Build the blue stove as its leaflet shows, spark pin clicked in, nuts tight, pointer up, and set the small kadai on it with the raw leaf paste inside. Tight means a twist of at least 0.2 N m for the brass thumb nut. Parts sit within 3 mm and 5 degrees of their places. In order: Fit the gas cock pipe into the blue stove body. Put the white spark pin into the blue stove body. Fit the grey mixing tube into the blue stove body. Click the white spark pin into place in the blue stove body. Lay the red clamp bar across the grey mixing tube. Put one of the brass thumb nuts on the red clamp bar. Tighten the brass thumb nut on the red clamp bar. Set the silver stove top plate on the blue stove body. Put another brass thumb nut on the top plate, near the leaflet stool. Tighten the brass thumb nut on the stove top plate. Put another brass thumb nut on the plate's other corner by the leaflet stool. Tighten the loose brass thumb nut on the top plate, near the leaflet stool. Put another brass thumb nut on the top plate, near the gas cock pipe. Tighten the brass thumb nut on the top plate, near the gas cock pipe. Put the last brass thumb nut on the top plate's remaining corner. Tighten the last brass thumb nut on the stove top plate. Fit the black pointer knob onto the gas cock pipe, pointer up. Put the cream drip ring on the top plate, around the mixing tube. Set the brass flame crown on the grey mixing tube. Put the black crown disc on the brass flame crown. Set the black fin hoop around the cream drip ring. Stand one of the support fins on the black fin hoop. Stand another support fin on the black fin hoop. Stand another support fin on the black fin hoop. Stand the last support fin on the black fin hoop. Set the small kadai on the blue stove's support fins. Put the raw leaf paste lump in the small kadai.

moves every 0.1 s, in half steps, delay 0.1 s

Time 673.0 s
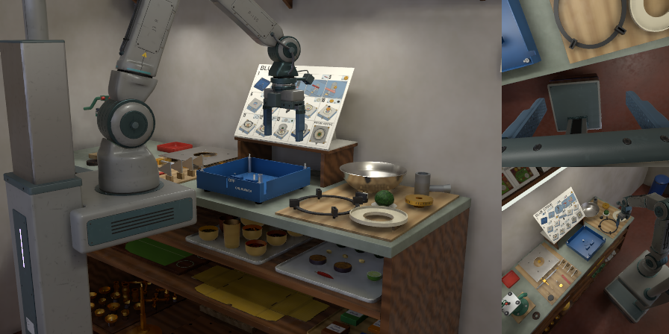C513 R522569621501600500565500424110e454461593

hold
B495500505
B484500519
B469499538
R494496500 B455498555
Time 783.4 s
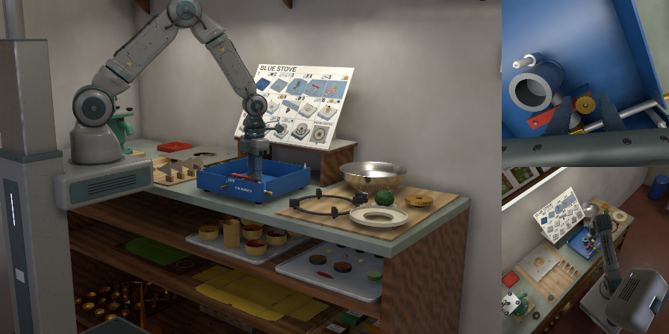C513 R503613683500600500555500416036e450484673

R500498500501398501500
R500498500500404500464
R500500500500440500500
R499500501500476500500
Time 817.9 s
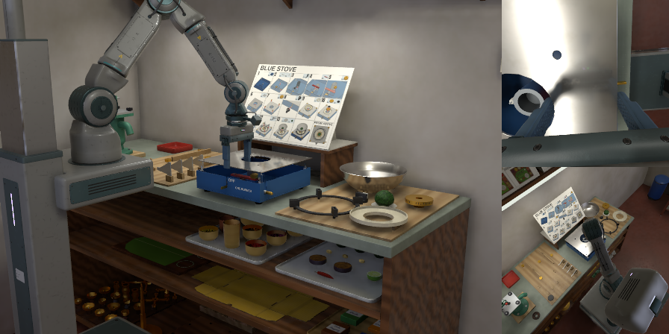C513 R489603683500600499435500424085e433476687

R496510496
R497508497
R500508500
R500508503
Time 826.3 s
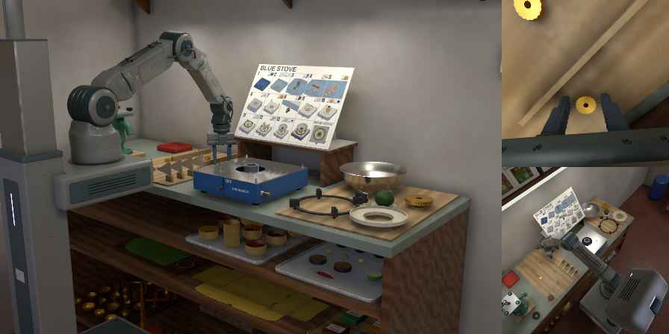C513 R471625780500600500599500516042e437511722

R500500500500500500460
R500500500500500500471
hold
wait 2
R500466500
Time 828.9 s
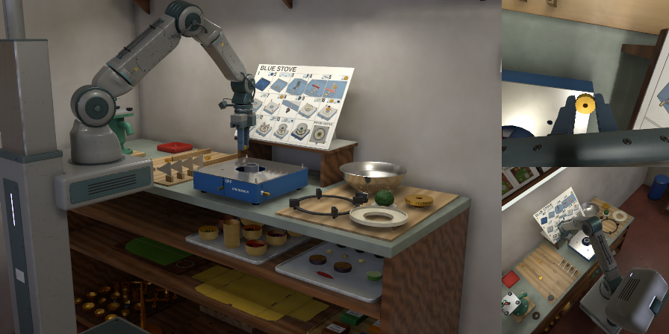C513 R493601741500600500546500589025e449489687

R514508491
R515512493
R513514493
R507514496
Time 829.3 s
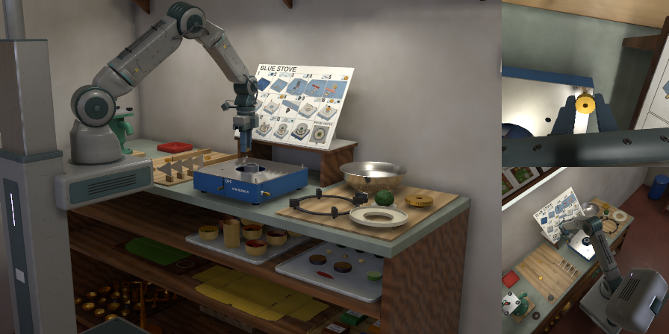C513 R496603740500600500546500589025e450490687

R501512499
R499510501
R499508501
R500506500
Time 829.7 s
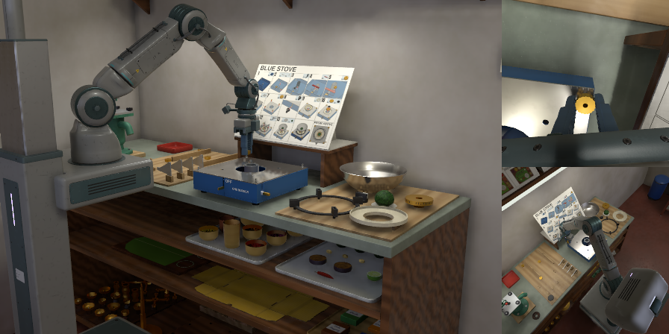C513 R496606740500600500546500589025e451492687

hold
hold
hold
R500504500500550500500e486498520
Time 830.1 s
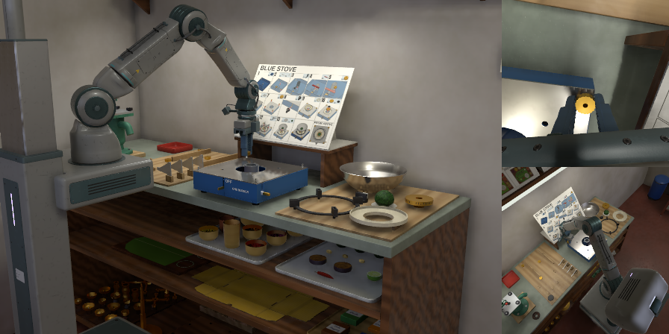C513 R496606740500600500546500589025e452492688

R500508500500598500500
R500508500500622500500
R501504499499624501500
R501500499497624500500
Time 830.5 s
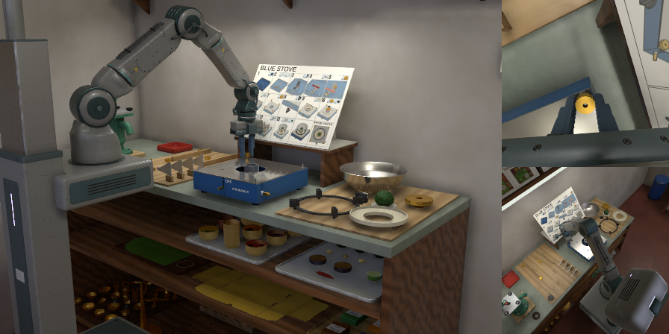C513 R496608740500600501591500541025e448492693

R501500499497624500500
R503500497499624499500
R503500497499624499500
R503500497499624499500
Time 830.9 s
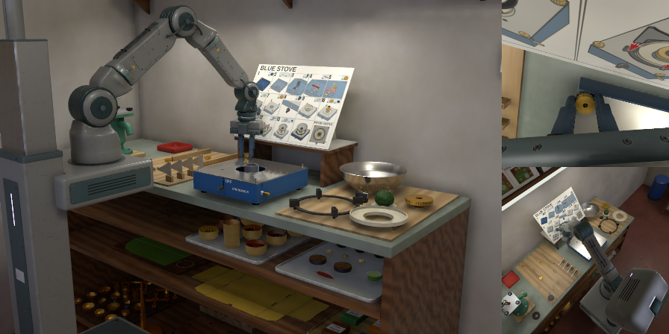C513 R496608740500600500590500455025e443492700

R503498497499624499500
R503498497499624499500
R504498496499626499500
R504498496499626499500
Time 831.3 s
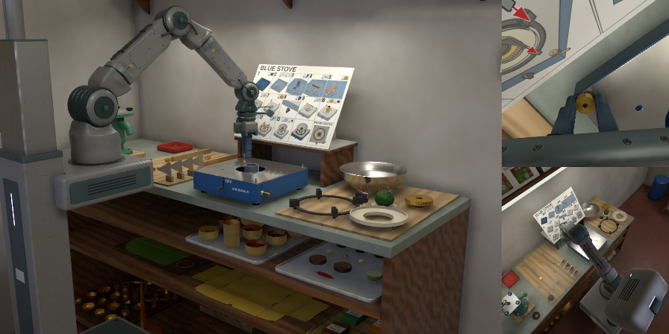C513 R496608740500600501522501402025e437492707

R504498496497624500500
R504498496497624500500
R504498496499624499500
R504498496499624499500
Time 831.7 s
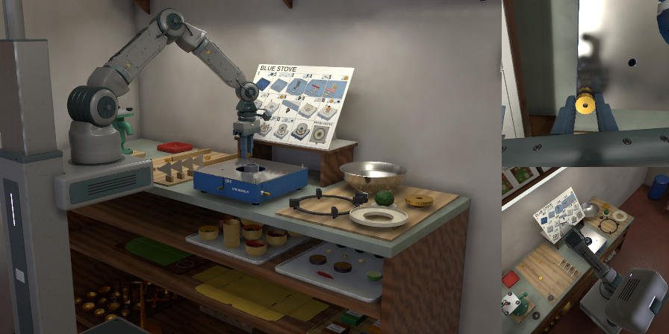C513 R496608740499600501437500422025e432495714

R504498496499616499515
R504498496499576499511
R503500497497530500500
R500502500
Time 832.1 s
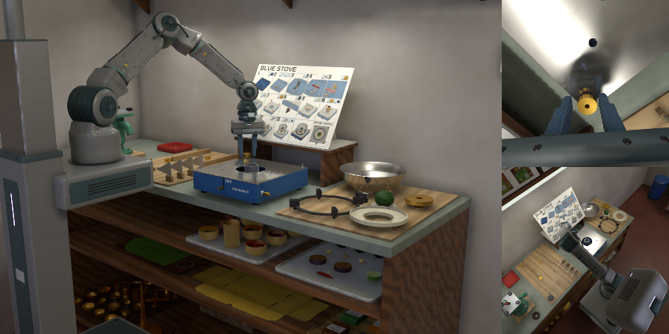C513 R497607739500600501403500478036e428497719

R499502501500490500500
R497500500500452500500e504494493
R499500499500410500500
R500500500500386500500
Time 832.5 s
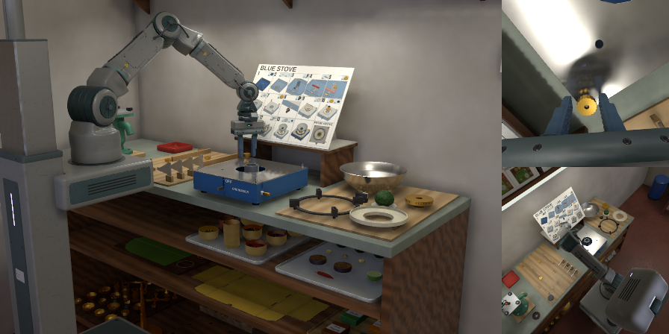C513 R496608740500600500410500457036e428498719

R500500500501382501500
R500498500501382501500
R500500500500380500500
R500498500500380500500
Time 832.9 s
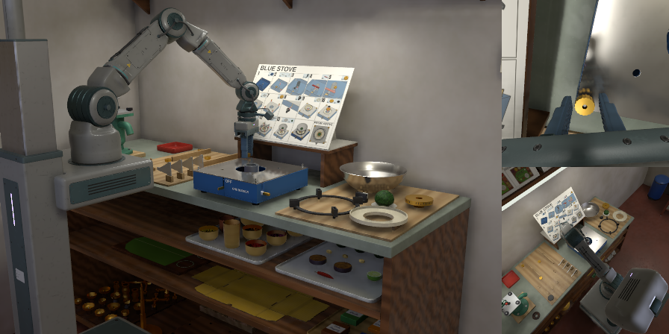C513 R496608740500600500472500404036e433494713

R500500500501382501500
R500500500501382501500
R500500500501382501500
R499500501500382500500
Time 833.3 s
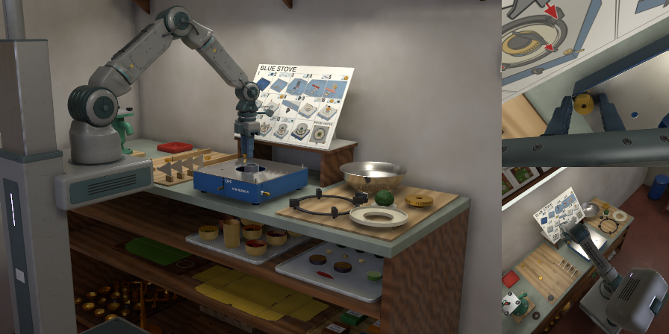C513 R496608740500600500554500416036e438492706

R499500501500382500500
R500500500501382501500
R501500499501382501500
R501500499503382500500
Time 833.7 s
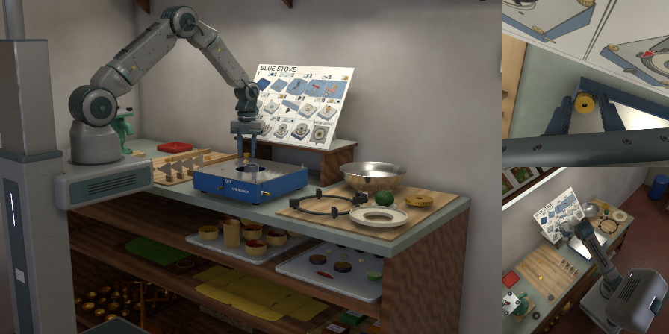C513 R496608740500600500599500485036e444492699

R499500501501382499500e521500473
R497500500500382500500
R497500500500380500500
R500500500501382501500
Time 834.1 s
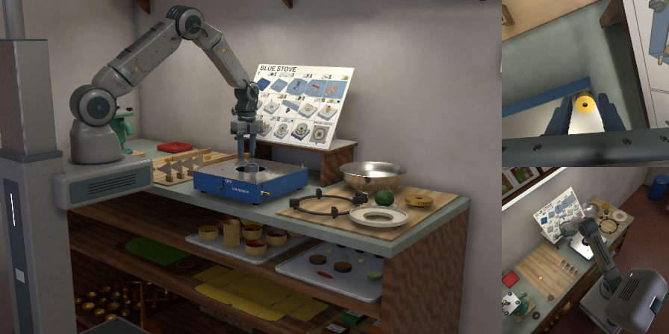C513 R496608740500600500576500565036e449492693

R500498500501390501464
R499500501500428500500
R500500500
hold
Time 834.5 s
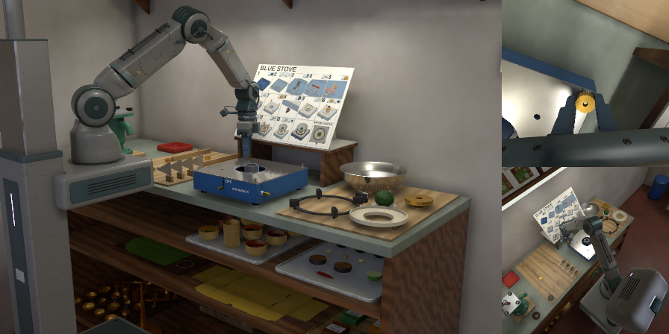C513 R496608740500600500522500597025e453494686

hold
hold
R500500500500548500500
R500500500500594500500
R500500500500618500500
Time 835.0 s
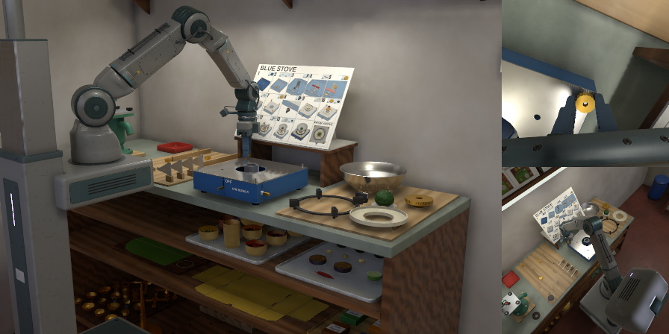C513 R496608740500600500534500594025e453493687

R500500500500618500500
R500500500499618499500
R500500500499618499500
R500500500499618499500
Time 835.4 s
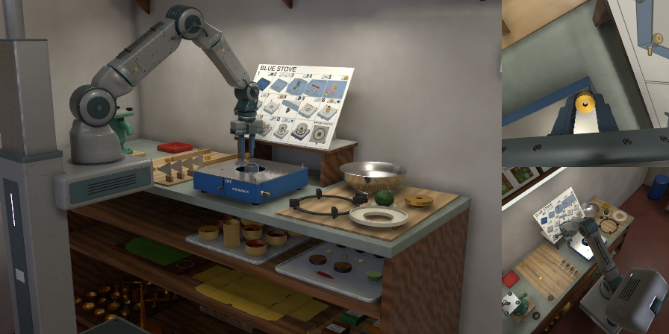C513 R496608740500600500593500538025e448492694

R503500500500620500500
R503500500499620501500
R503500500497618500500
R503500500499618499500
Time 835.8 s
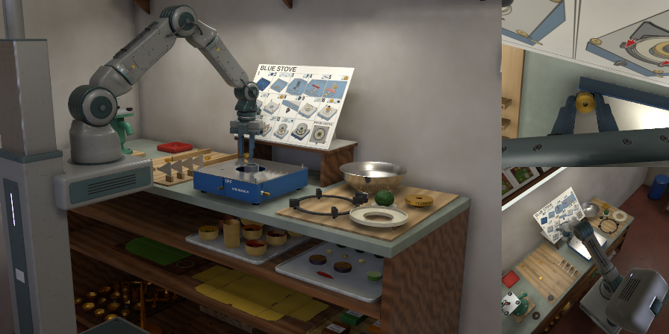C513 R496608740500600500589500455025e442491701

R504500498499618499500
R506500497499618499500e470508537
R506500497499620499500
R506500497499620499500
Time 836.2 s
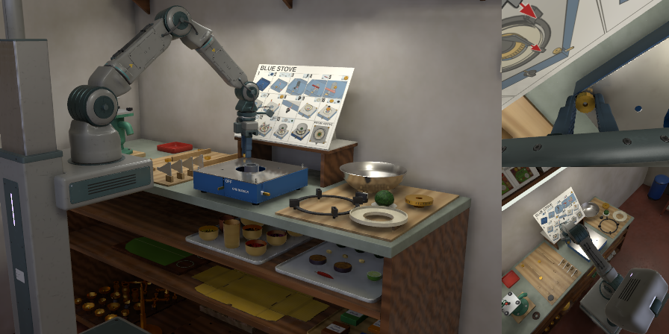C513 R496608740499600500525501403025e437492708

R506500497497618497500
R507500496497618497500
R506500494499620499500
R506500494499620499500
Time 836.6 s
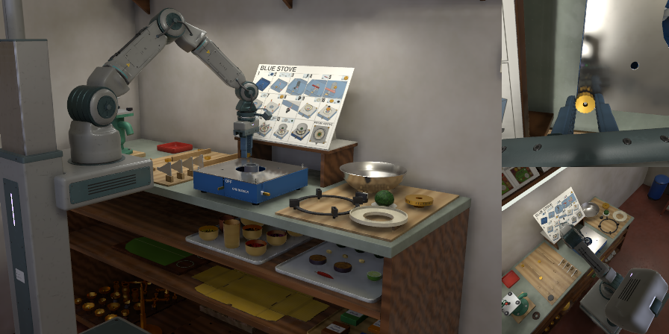C513 R496608740500600501444500417025e431495715

R506500494497612500515
R506498494497572500511
hold
hold
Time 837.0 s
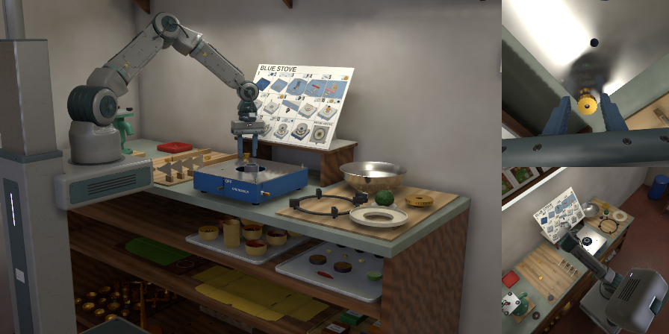C513 R497608739499600501403500476036e427498720

R499502501499492499500
R499502501500452500500
R497500500500408500500
R501498499500386500500
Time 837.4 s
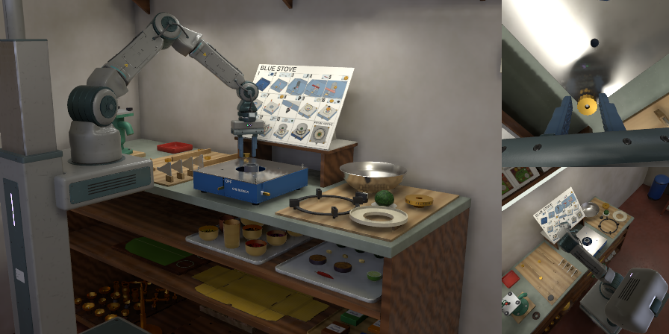C513 R496608740500600500406500466036e428498720

R500500500501382501500
R500500500501382501500
R500500500501380501500
R499498501500380500500
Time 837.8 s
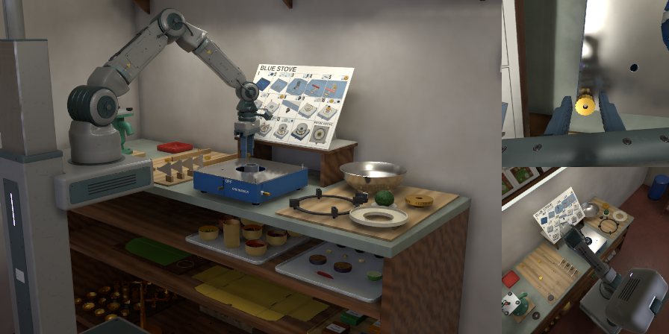C513 R496608740500600500462500407036e433494713

R499500501500382500500
R500500500501382501500e522492471
R500500500501382501500
R500500500500382500500
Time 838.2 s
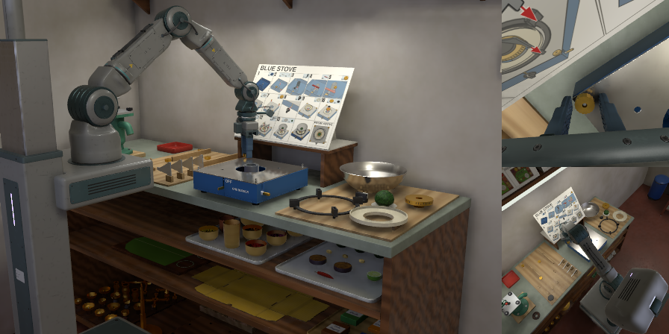C513 R496608740500600500545500411036e438492706

R500500500500382500500
R501500499501382501500
R500500500501382501500
R499500499501382501500
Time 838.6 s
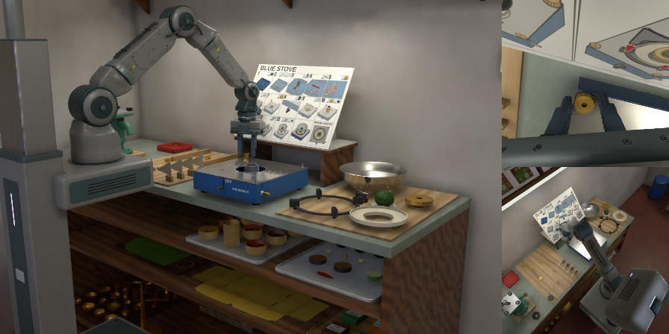C513 R496608740500600500597500475036e443492700

R497500500501382501500
R499500501501382499500
R500500503501380499500
R499500501500380500500
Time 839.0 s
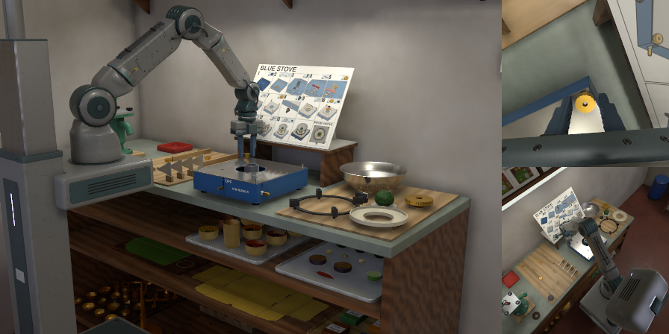C513 R496608740500600500583500556036e449492692

R500500500501390501464
R500498500501430501500
R500498500500472500500
R500500500
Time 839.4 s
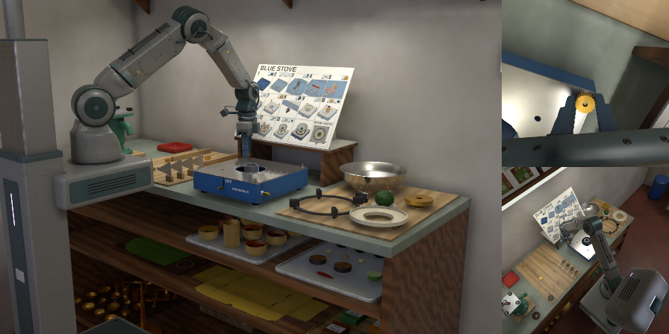C513 R496608740500600500524500597025e454494686

R500500500500508500500
R500500500500548500500
R500500500500592500500
R500500500500616500500
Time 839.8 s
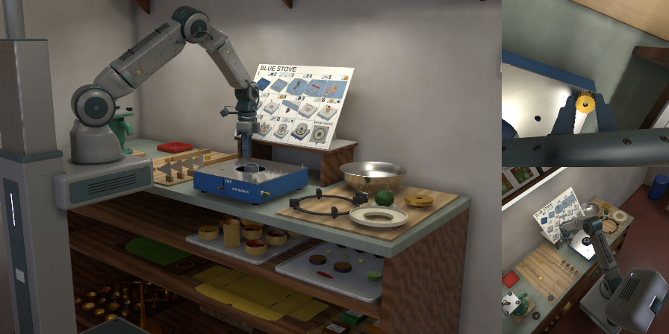C513 R496608740500600500534500594025e453493687

R500500500499610499500
R500500500499570499500
R500500500500528500500
R500500500500506500500
